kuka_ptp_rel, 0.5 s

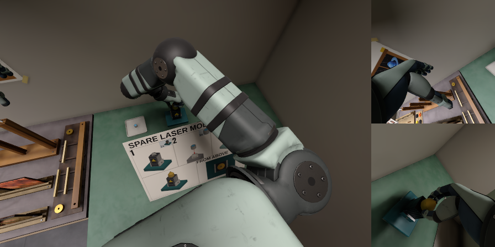R joints 111 -13 22 74 68 -41 81, 505 -191 112, -1 -1 -100, -26 -97 1, 24, tips 13 20 104, 20 57 105, 5 55 105, -8 34 54. L joints 168 -14 -20 103 -28 -28 10, 524 214 425, 0 0 -100, -100 0 0, 81, tips 13 10 103, 18 -89 104, 3 -89 105, -11 -90 102. Torso joints 768. Base. Head -29 60. Camera 113 -31 684, 43 -24 -87, -48 -88 0

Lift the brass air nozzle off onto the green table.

R: PTP_REL {A1 12.47, A2 6.06, A3 -0.52, A4 31.57, A5 -20.16, A6 40.39, A7 -23.50}
R: GRIP(8.0)
R: SET_thumb({thumb_x 0.2, thumb_y 6.2, thumb_z -1.3})
R: SET_index({index_x -1.0, index_y -2.8, index_z -0.3})
R: SET_middle({middle_x -0.1, middle_y -2.7, middle_z -0.4})
R: SET_ring({ring_x 0.0, ring_y 0.1, ring_z -3.6})
L: PTP_REL {A1 -0.16, A2 0.08, A3 0.01, A4 -0.28, A5 0.02, A6 -0.14, A7 0.05}
